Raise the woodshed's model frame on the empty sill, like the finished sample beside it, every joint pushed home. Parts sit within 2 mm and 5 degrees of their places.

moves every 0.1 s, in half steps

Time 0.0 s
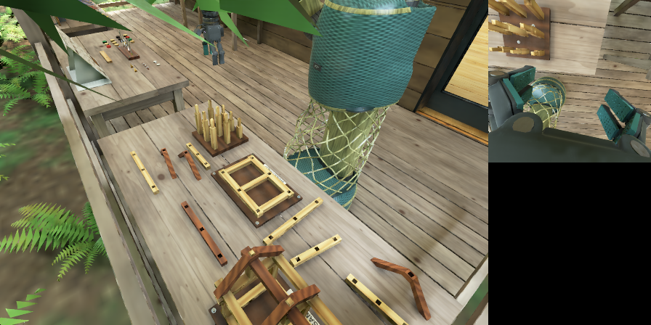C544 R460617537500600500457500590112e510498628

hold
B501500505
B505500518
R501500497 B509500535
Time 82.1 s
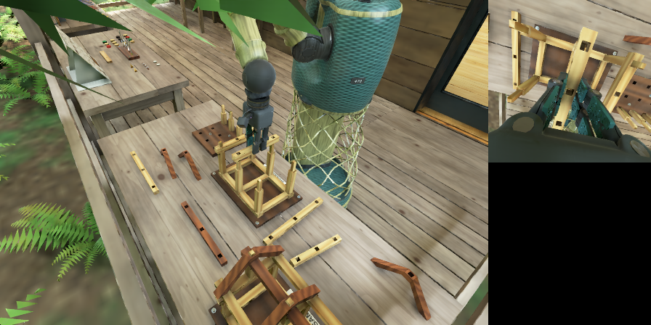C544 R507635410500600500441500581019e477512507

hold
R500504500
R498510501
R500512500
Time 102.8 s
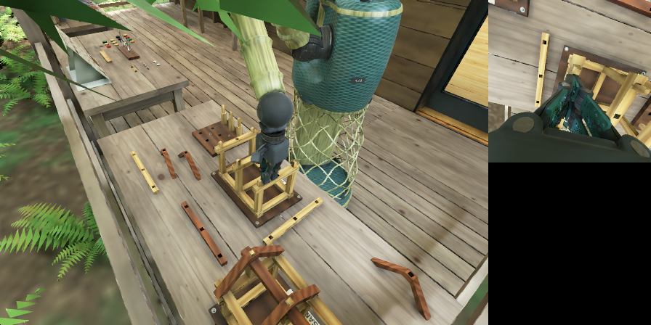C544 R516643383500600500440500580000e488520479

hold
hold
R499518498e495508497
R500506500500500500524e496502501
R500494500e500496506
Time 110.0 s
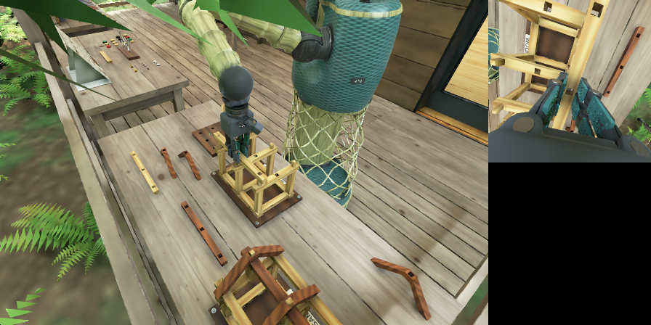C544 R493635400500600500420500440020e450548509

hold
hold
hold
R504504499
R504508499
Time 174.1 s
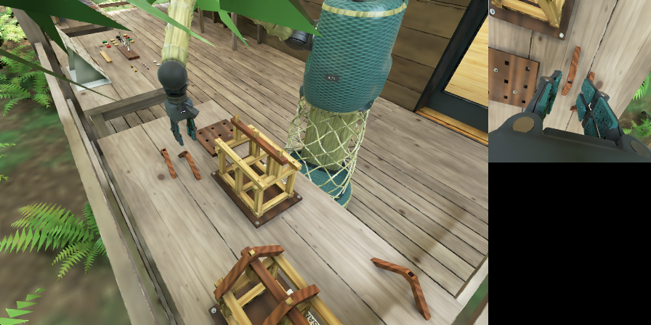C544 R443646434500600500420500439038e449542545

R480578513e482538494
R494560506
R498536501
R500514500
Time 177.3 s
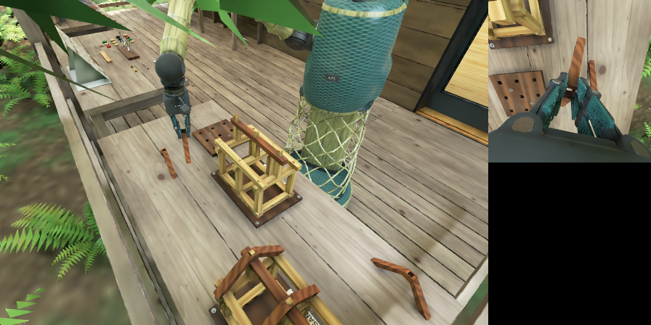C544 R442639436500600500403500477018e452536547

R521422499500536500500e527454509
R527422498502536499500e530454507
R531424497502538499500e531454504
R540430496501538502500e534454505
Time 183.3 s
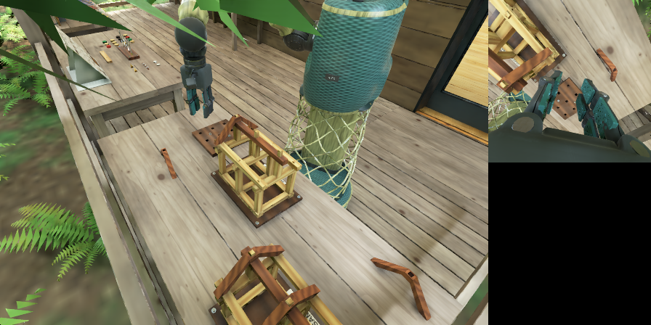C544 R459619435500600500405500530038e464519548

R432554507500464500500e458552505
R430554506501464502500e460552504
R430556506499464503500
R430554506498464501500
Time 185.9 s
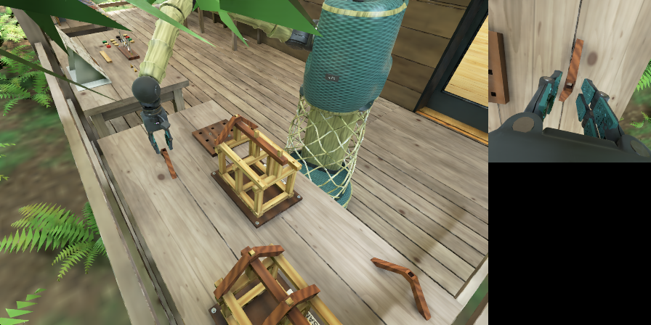C544 R418662439500600500413500450038e443554546

R501536502e497514495
R502526499e497512495
R502512499
hold
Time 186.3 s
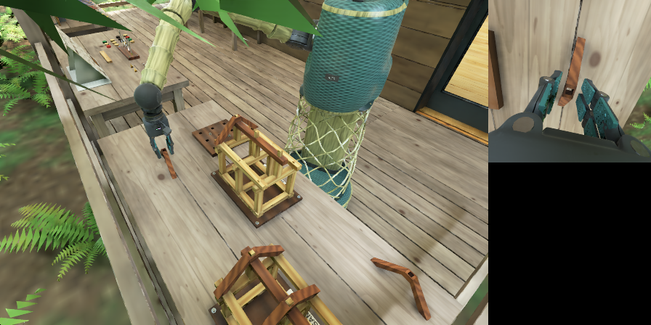C544 R418667439500600500414500450038e442556544

hold
R503500501498500501473
hold
hold
R500498500
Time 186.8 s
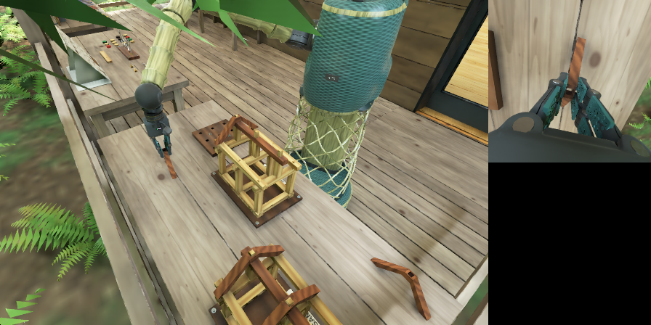C544 R418667439500600499414500450017e442556545

hold
hold
R502484499501500502492
R502464499
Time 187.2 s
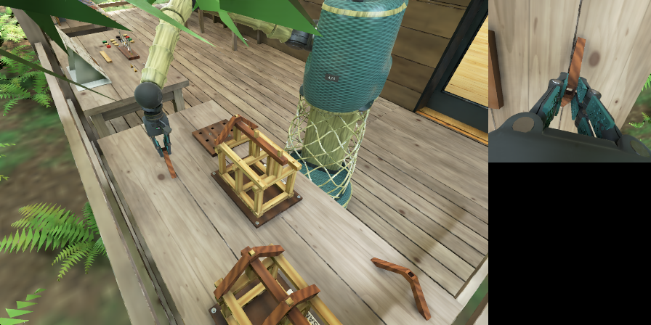C544 R418665439499600500414499450018e442556545

R506434499
R509410499e510466520
R516396495e512462519
R522396493502504499500e516458514
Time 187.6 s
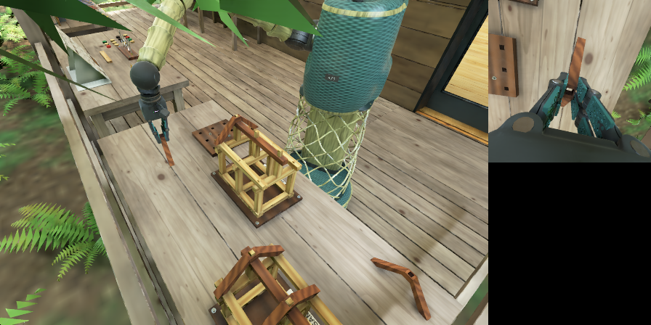C544 R420646438499600499413499450018e444549549

R529400489502518499500e523452507
R535408488500530500500e527450502
R543414485500536500500e529448498
R552418484502536499500e532448494
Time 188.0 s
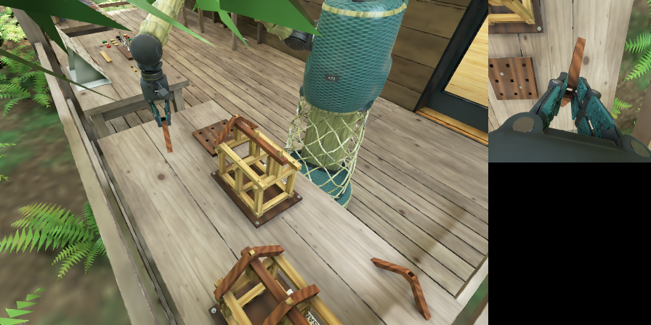C544 R428626436499600499404499471018e450538550

R558424483502536499500e532450492
R561430481500536500500e536452489
R566436478500536500500e538452486
R572440476500536500500e541452482
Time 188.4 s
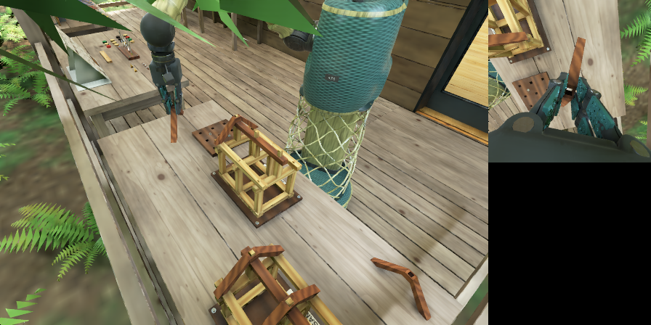C544 R439613432499600500400499494018e458527548

R579446475499536498500e542452481
R580452474499536498500e546456479
R580456474500536500500e546458476
R583460474502536499500
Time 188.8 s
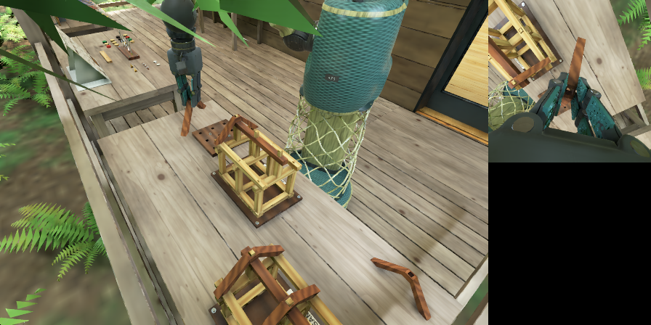C544 R458601426499600499403499525018e468517543

R587466474501538497500
R586468472499536498500
R588470471500536500500e556464472
R588474471500536500500e555468471
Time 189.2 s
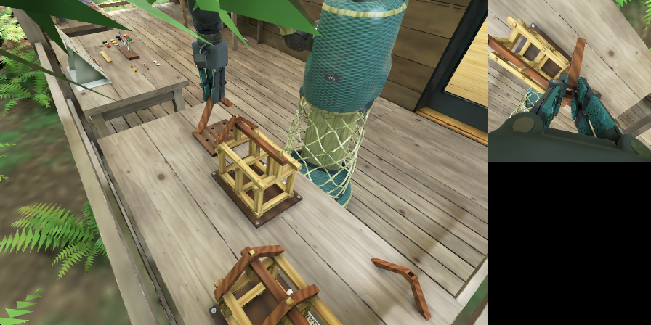C544 R475595420499600500412499548018e480508537

R588482471500536500500e558468469
R591490472499536498500e560470468
R591506472499536498500e559474463
R585522473499534498500e557480460
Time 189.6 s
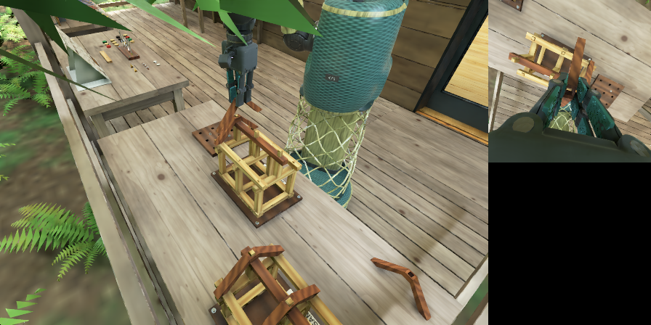C544 R496594413499600500431500572018e493501529

R571544477500528500500e544492461
R555562482500518500500
R535572488499508498500
R517570494
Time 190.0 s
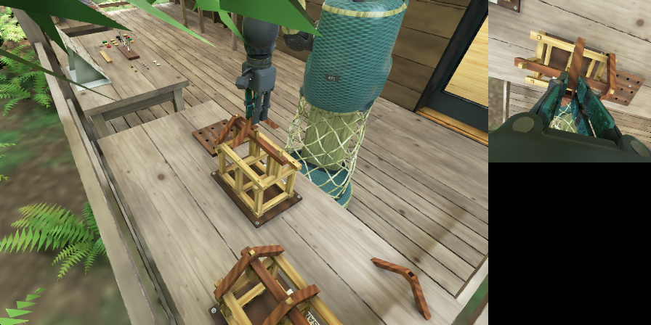C544 R507608410499600500440500580018e500501521

R506556499
R502534499
R503514501
hold
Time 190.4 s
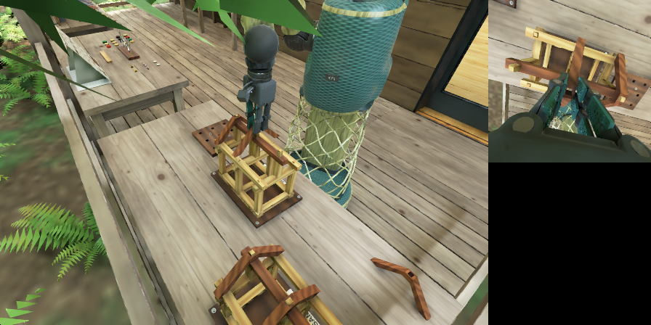C544 R507614410499600499440500580018e500503518

hold
hold
R500500500
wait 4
R500500500
hold
hold
hold
R501504502500502500500
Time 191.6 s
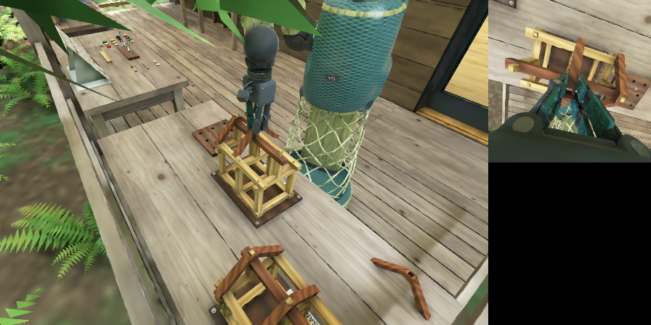C544 R507615410499600499440500580018e500503518

R499508503
R500512500
R500510500
R500506500
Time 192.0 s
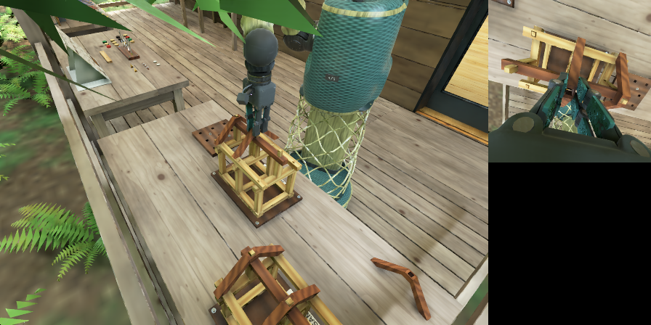C544 R507617410499600499440500580018e500504517

hold
hold
R500516500e492508495
R500530500e492512491
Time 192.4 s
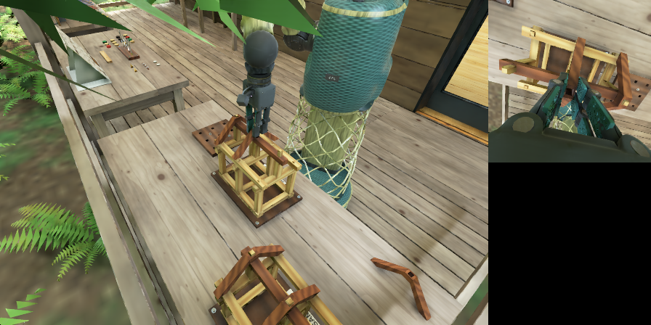C544 R507619410499600499440500580018e500504516

R498534501e495512489
R498532501e495510489
R500524500
R500516500
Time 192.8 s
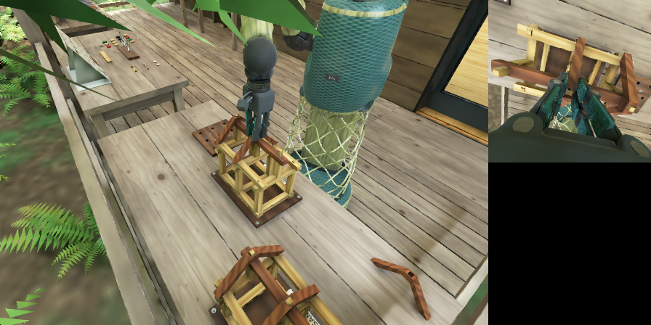C544 R507622410499600499440500580018e499505515

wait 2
R500508500
R500502500
hold
R500502500500500500520
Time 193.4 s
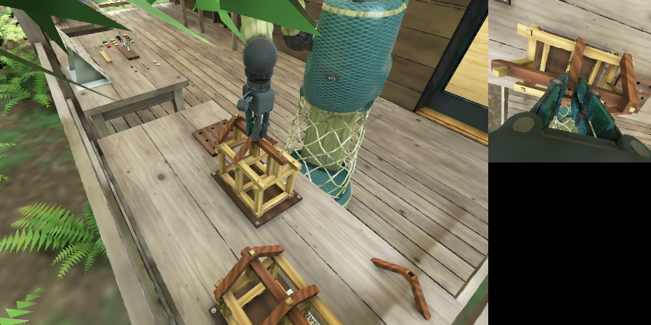C544 R507622410499600499440500580018e499505515

hold
hold
hold
R500498500
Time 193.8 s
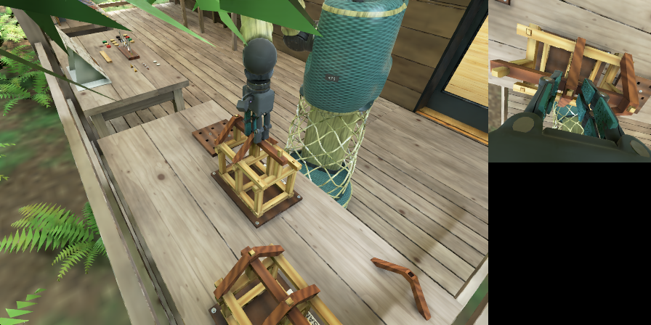C544 R507622410499600499440500580038e499505515

hold
hold
hold
R500486500
R500472500
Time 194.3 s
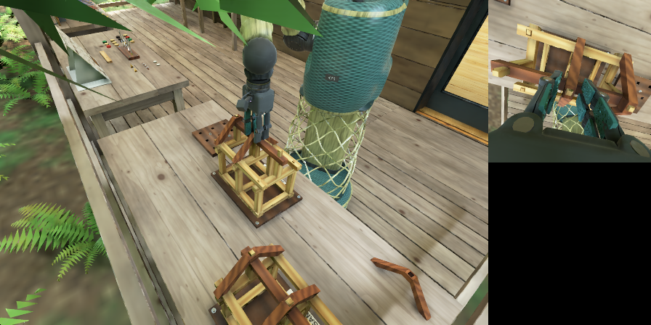C544 R506621410499600499440500580038e499505516

R501454502
R503446501
R502454499e502490515
R502472499e498496508
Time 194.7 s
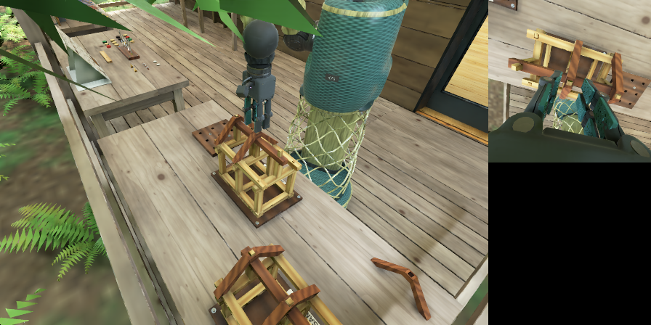C544 R507611410499600499440501580038e500502519

R500488500e499498503
R500496500
hold
hold
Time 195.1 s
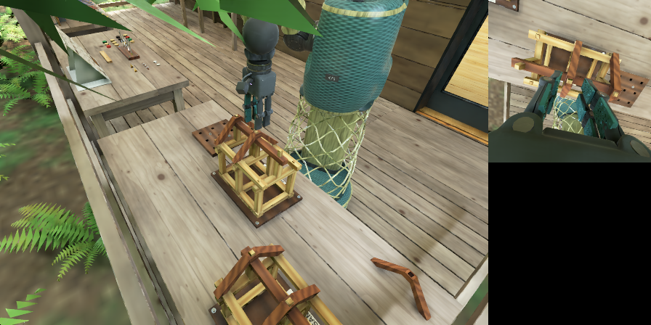C544 R507609410499600499440500580038e500502520

B500500501
B500500507
B500500520
R503500498 B500500535
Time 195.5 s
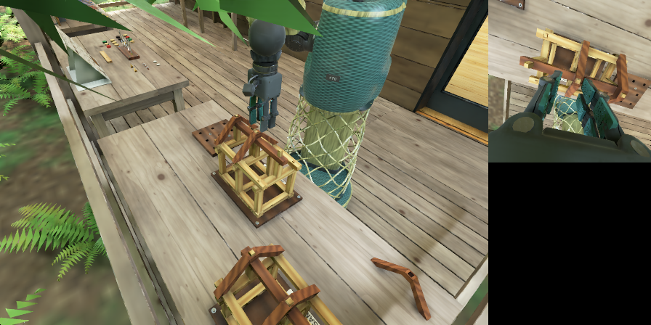C544 R510609408500600499438501579038e501502517

B500500548
R505500497 B500500558
B500500566
R504500498 B500500571
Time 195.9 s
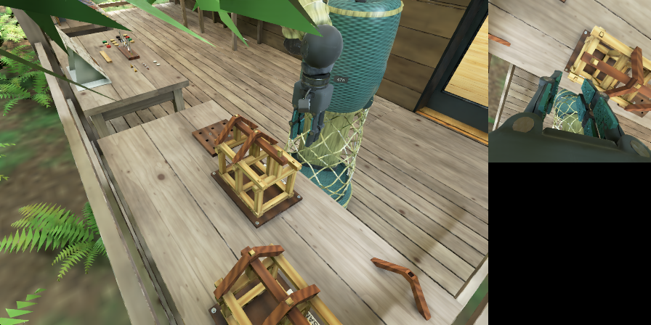C544 R539609392500600499426501567038e512502498

B500500574
B500500573
R500498502 B500500570
B500500563
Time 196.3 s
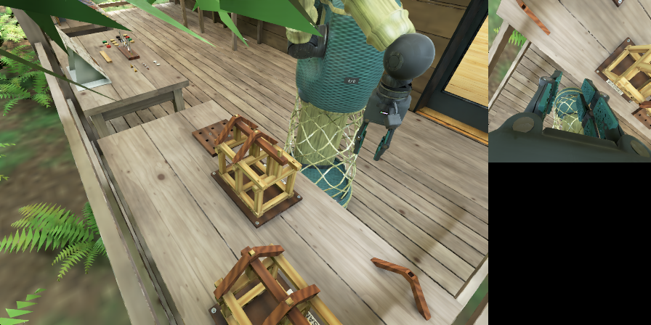C544 R584609378500600499412500548038e529502477

B500500554
B500500542
R496500500 B500500528
B500500514
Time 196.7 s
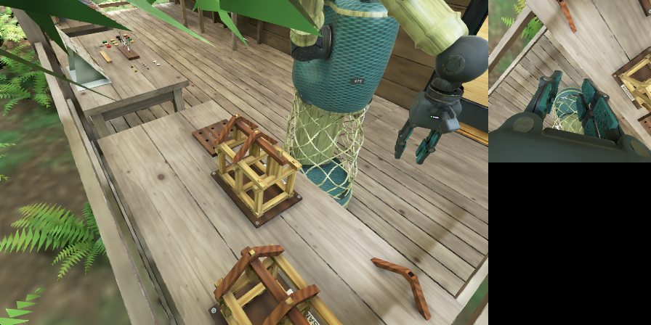C544 R605610376500600499407500537038e542502466

R494498502
hold
hold
hold
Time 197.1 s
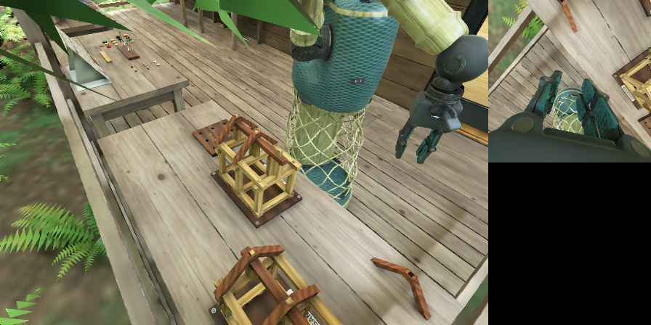C544 R605609376500600499407500537038e542502466

R502510488500494500500
R500522472500488500500
R502542446500478500500
R504558426500468500500
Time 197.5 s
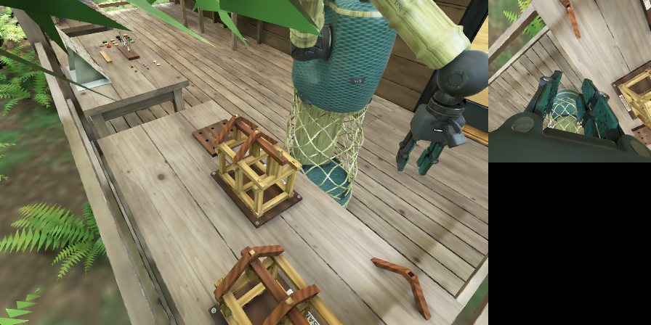C544 R605614370500600499404500529038e542507460

R503568418500464500500e504576424
R503570416500462500500e504582424
R501568414498462500500e510584428
R501568414498462500500e514586434
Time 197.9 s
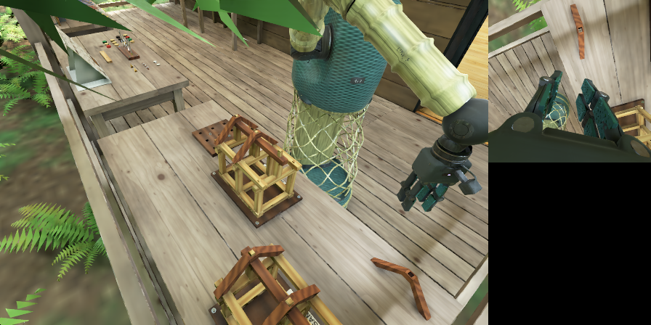C544 R605630349500600500400500497038e544524444

R503570416498462500500e518590436
R501570414498460502500e522594440
R501568416498462500500
R501570420498462500500
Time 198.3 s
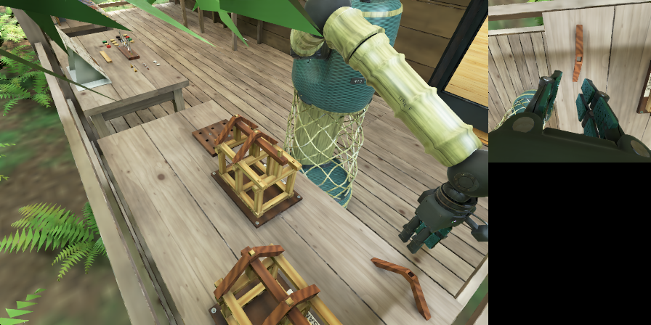C544 R606643333500600500404500472038e549545431

R504572432498464500500
R502570450498470500500
R502552472498480500500
R502532490498490500500
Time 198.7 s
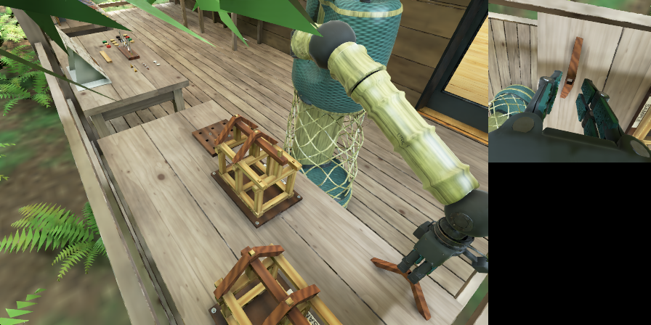C544 R606658322499600501412500452038e554561423

R504514500498496500500
hold
hold
hold
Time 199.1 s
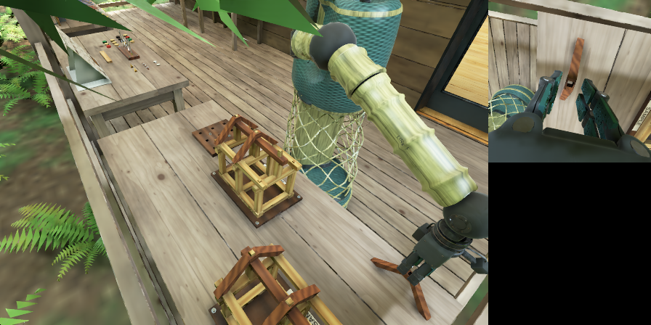C544 R606660322499600500413499450038e555562423

R500514500
R500528498498498500500
R500534498e496520494
R500528500
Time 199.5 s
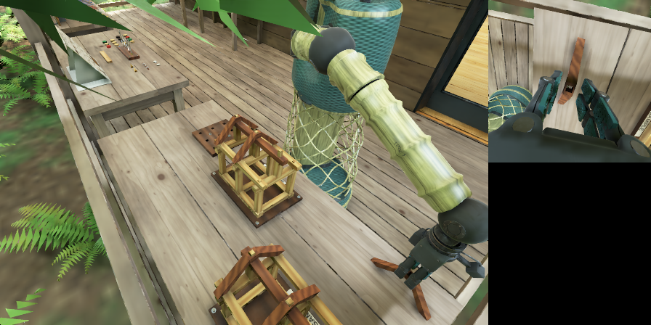C544 R606665321499600499414499449038e555565422

R500516502
R502504500
hold
R500500500500500500473
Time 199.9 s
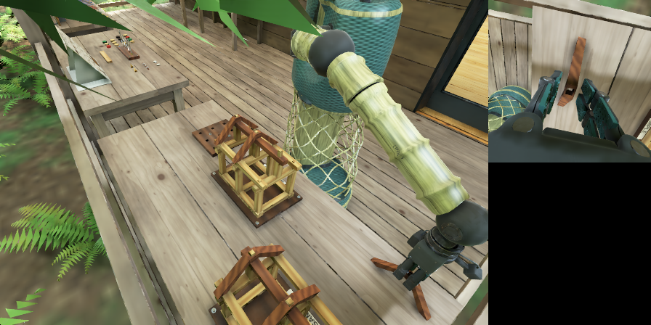C544 R606667321499600499414499449038e555566422

hold
R500498502
R502498502
hold
R500500500500500500492
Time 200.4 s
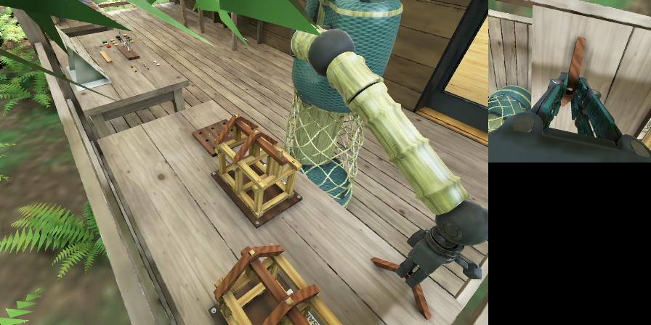C544 R606667321500600499414499450018e555566422

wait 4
R502498500
hold
hold
hold
R500482502
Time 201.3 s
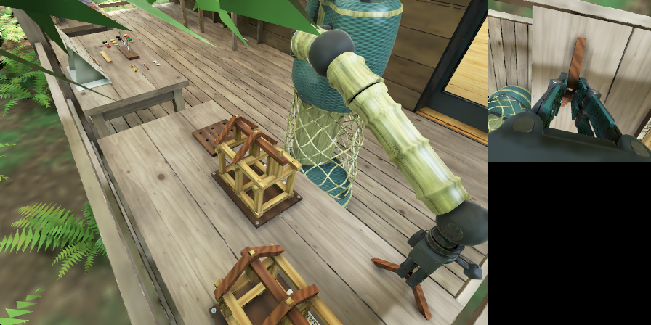C544 R606667321500600499414499450018e555566422

R498464504500502500500
R482440516500512500500
R462430532502524500500
R442428546502532500500e438422536
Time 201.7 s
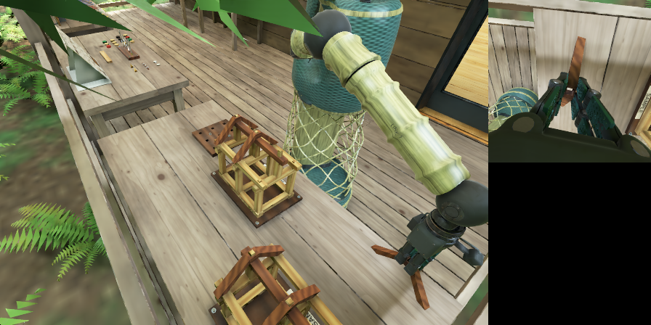C544 R603656325500600499409499458018e550556425

R432440554502536500500
R428448558502538500500
R426452560502538500500
R424452562502538500500
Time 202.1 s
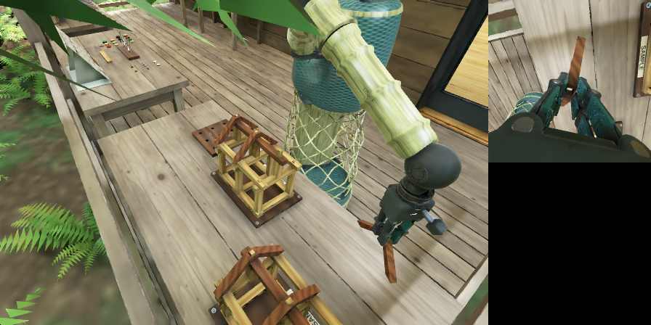C544 R585643339500600499401500487018e536539436

R420452562502538500500e438436558
R418452562502540502500e440438562
R422452560502538502500e446440564
R426452560502538500500e450442564
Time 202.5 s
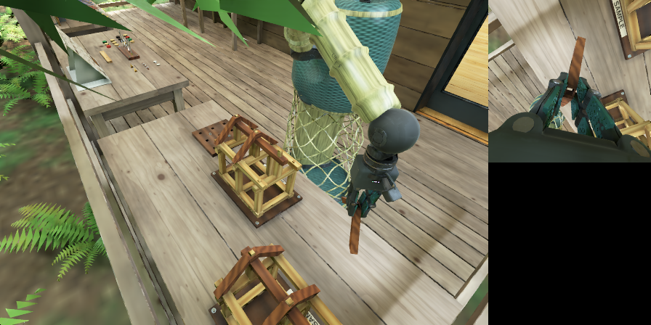C544 R570634350499600499401500512018e523525449

R424452562502540500500e452446568
R422452562502540502500e456448570
R422452560502538502500e458452572
R422452560502538502500e460454572
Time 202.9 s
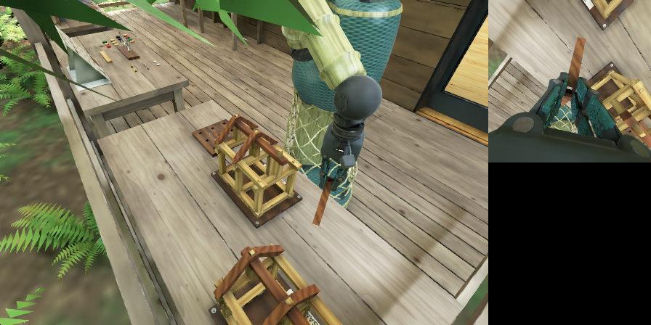C544 R554624363500600499408500540018e513514464

R422454563502538502500
R424452560500538500500
R424452560500538500500
R424456560502538502500
